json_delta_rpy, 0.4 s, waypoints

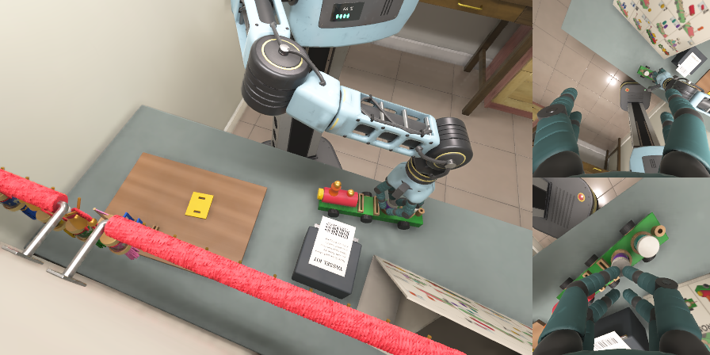R 484 -2 863, 1 -1 -100, 90 44 1, 2, tips 18 -9 130, 19 9 130, -19 10 131, -19 -10 131. L 537 207 1262, 0 0 -100, 0 -100 0, 112, tips 19 66 131, 19 -66 131, -19 -66 131, -19 66 131. Base. Camera 694 -369 1463, -49 14 -86, 23 97 3

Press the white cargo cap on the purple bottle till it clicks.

{"right": {"position": {"x": 0.2, "y": -1.4, "z": -15.1}, "rotation": {"roll": -0.6, "pitch": 0.1, "yaw": 0.1}, "grip": 0.04, "thumb": {"thumb_x": 0.0, "thumb_y": -1.3, "thumb_z": 0.9}, "index": {"index_x": 0.0, "index_y": 0.7, "index_z": 0.9}, "middle": {"middle_x": 0.0, "middle_y": 0.4, "middle_z": 0.1}, "ring": {"ring_x": 0.0, "ring_y": -0.4, "ring_z": 0.1}}, "left": {"position": {"x": 1.4, "y": 0.5, "z": -0.9}, "rotation": {"roll": 0.1, "pitch": 0.1, "yaw": 0.0}}, "base": {"forward": -0.1, "left": 0.1, "turn_left": 0.0}}
